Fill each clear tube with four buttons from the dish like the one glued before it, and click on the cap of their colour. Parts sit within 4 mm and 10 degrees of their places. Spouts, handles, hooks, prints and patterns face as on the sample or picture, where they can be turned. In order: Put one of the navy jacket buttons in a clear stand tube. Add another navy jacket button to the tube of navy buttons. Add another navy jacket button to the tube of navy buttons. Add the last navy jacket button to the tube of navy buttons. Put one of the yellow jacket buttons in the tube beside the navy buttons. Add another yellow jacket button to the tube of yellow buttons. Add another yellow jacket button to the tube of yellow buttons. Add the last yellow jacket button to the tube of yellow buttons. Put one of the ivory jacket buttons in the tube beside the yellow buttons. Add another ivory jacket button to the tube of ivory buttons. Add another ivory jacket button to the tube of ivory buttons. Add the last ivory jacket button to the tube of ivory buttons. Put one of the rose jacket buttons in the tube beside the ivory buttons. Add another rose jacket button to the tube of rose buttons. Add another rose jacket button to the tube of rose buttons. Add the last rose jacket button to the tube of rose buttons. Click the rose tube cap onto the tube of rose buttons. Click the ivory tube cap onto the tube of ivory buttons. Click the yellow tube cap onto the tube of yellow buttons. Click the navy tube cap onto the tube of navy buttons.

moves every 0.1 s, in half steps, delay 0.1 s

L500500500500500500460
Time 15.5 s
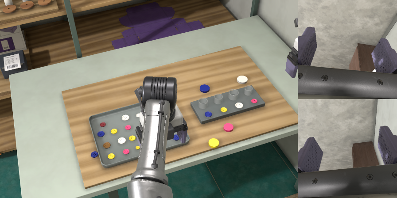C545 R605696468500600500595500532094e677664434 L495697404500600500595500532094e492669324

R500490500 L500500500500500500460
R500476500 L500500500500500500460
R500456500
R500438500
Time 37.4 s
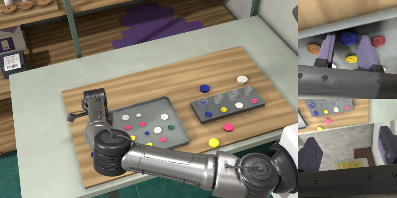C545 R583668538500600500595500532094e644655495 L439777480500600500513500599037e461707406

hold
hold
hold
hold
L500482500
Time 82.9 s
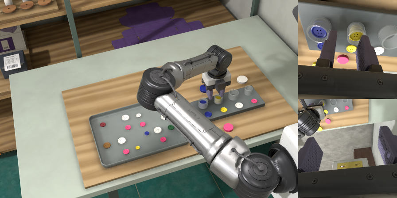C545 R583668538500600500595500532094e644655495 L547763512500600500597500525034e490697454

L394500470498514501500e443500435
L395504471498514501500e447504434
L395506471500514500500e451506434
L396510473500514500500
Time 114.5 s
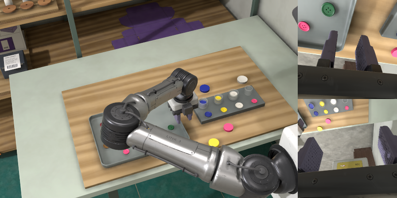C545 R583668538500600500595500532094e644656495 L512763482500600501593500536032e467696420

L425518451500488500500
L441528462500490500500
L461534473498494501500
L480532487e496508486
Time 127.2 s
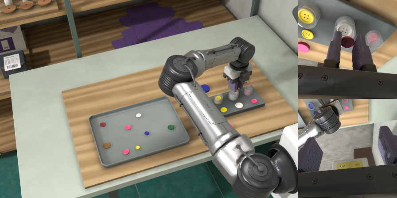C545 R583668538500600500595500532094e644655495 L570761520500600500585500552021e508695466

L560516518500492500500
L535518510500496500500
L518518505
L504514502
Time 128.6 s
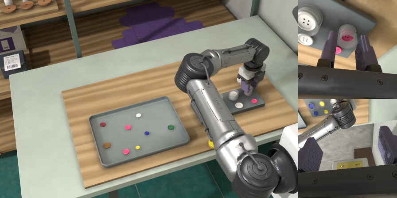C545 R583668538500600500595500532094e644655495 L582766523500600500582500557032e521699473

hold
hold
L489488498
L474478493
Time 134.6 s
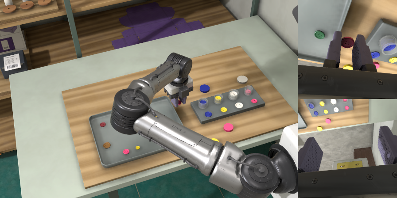C545 R583668538500600500595500532094e644655495 L511761502500600500589500546021e474696435

L607498532500504500500
L606498533500504500500
L607498532499504498500
L607498532501504497500e570498562
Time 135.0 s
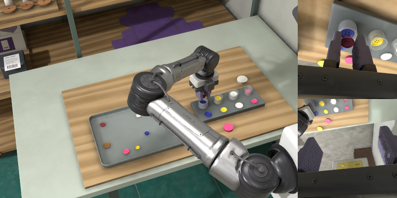C545 R583668538500600500595500532094e644655495 L538761510499600500590501543021e487695450

L607500532502504499500e575498559
L606500533e581502557
L605502531500504500500e582506551
L599504530e584508547
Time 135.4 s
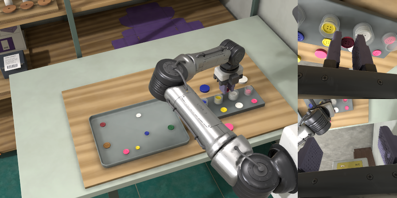C545 R583668538500600500595500532094e644655495 L561761517500600500591500541021e503695463

L581510525500504500500
L562516517500504500500
L535518510502504499500
L518518505
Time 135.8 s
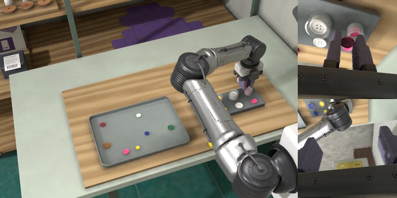C545 R583668538500600500595500532094e644655495 L578762523500600499592500538021e519698472

L504514502
L501510502
hold
hold
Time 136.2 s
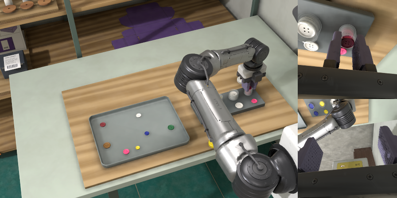C545 R583668538500600500595500532094e644655495 L582766524500600500593500537021e521700473

hold
L499500498500500500511
hold
hold
hold
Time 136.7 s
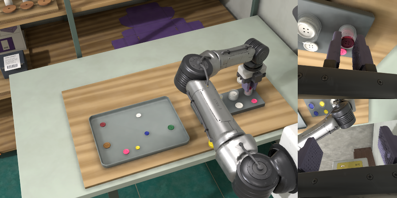C545 R583668538500600500595500532094e644655495 L582766524500600500593500537021e521700473

hold
hold
hold
hold
L491488497
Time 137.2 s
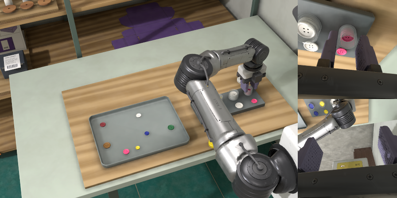C545 R583668538500600500595500532094e644655495 L582766524500600500593500537032e521700473

L476476489
L449478474
L425486459e428478464
L409494450e416480453
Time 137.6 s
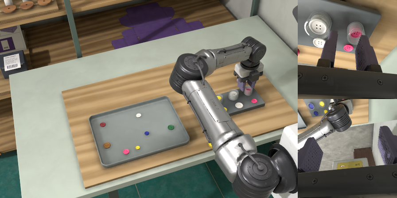C545 R583668538500600500595500532094e644655495 L576763521500600500593500537032e515697470

L405498447e414488446
L404502449498498501500e414492439
L405500450e419496436
L405502450e424498433
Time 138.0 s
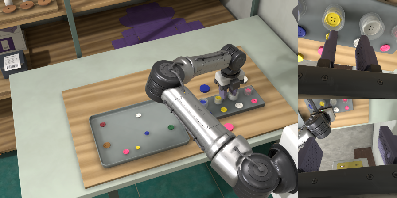C545 R583668538500600500595500532094e644655495 L556762510500600500593500537032e496694458

L404502449e428498428
L404502449e432498423
L405502447
L406502449
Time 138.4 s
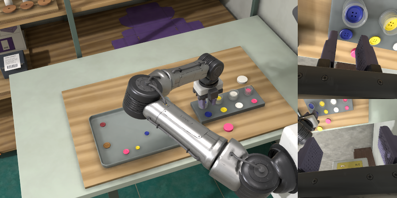C545 R583668538500600500595500532094e644655495 L535762499500600500593500538032e480694442

L405502450500498500500
L404502449
L404502449e459506409
L404502449
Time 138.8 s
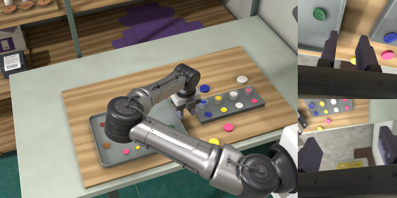C545 R583668538500600500595500532094e644655495 L517762489500600500592500538032e468697423

L406500449
L406502449
L404502449
L404502449e486516418
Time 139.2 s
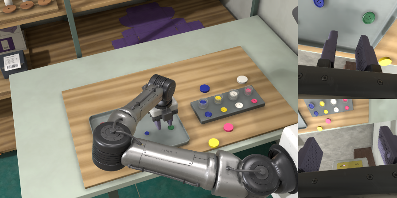C545 R583668538500600500595500532094e644656495 L493763476500600500592500538032e461700403

L405504450498498501500e492512426
L409510452
L417518454
L435526464
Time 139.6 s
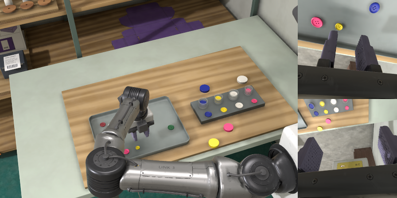C545 R583668538500600500595500532094e644655495 L473764465500600500592500539032e459704386

L453534476
L475534488
L492526496
L500514500
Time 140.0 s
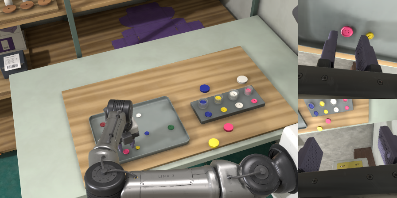C545 R583668538500600500595500532094e644655495 L462770459500600500592500539032e459707379

L501504502
hold
hold
L500510500
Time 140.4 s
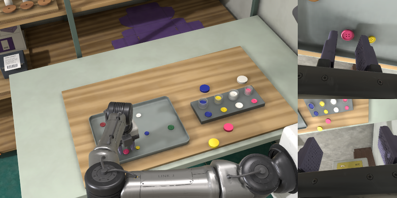C545 R583668538500600500595500532094e644655495 L462772459500600500592500539032e459708379

L500522500
L500524500
L500518500
L500510500
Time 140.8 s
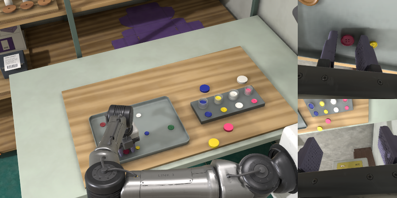C545 R583668538500600500595500532094e644655495 L462776459500600500592500539032e459708380

hold
hold
L500500500500500500468
hold
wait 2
